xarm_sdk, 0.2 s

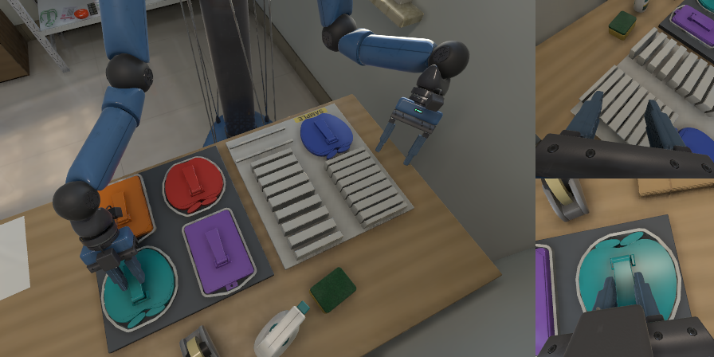R 700 -408 62, 54 8 -84, 14 -99 0, 28. L 614 258 168, 45 -52 -73, -77 -64 -2, 60. Base. Camera 901 -142 741, -47 14 -87, 29 96 0
right.set_servo_cartesian([699.7, -408.2, 62.1, 180.0, -33.0, 8.0])
right.set_gripper_position(253)
left.set_servo_cartesian([613.8, 258.2, 168.3, -178.3, -43.0, -51.6])
left.set_gripper_position(539)
base.move(0.0, 0.0, 0.0)

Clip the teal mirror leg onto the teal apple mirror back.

right.set_servo_cartesian([699.0, -408.6, 56.7, 180.0, -32.9, 8.0])
right.set_gripper_position(0)
left.set_servo_cartesian([613.9, 258.1, 168.2, -178.3, -43.0, -51.6])
base.move(-0.1, 0.1, 0.0)
